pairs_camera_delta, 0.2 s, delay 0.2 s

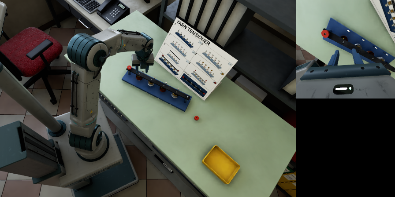R -35 -157 1093, -7 45 89, 99 -7 12, 42. Base. Camera 1040, 7 -45 -89

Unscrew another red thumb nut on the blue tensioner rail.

position x=-64 y=-42 z=+16 rotation rx=-2.5 ry=+13.7 rz=+27.9 | base forward=+0 left=+0 turn_left=+0.0
